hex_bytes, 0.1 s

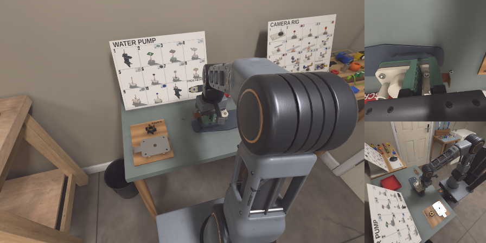R 100 491 452, 0 100 1, -94 0 -34, 15. Base. Head -14 49. Camera 590, 0 75 66, 100 0 0

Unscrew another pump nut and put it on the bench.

7F982980080080DAB0D6F800800800800800
